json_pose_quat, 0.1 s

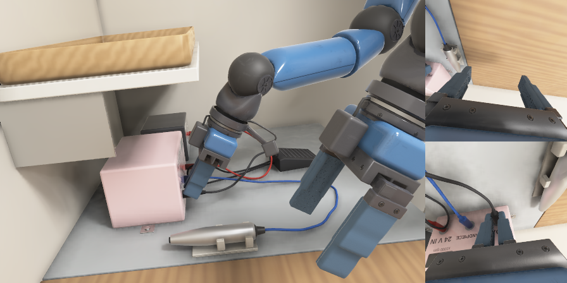R 678 69 51, 53 2 -85, -2 100 0, 13. L 530 320 123, 53 0 -85, 0 100 0, 94. Camera 625 612 336, 1 -94 -35, -99 2 -10
{"right": {"position": [0.678, 0.069, 0.051], "rotation": [0.274, -0.010, 0.962, 0.005], "gripper": 0.013}, "left": {"position": [0.530, 0.320, 0.123], "rotation": [0.275, 0.002, 0.961, 0.001], "gripper": 0.094}}

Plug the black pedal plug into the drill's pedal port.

{"right": {"position": [0.677, 0.069, 0.051], "rotation": [0.277, -0.011, 0.961, 0.003], "gripper": 0.030}, "left": {"position": [0.530, 0.320, 0.124], "rotation": [0.276, 0.002, 0.961, 0.002]}}
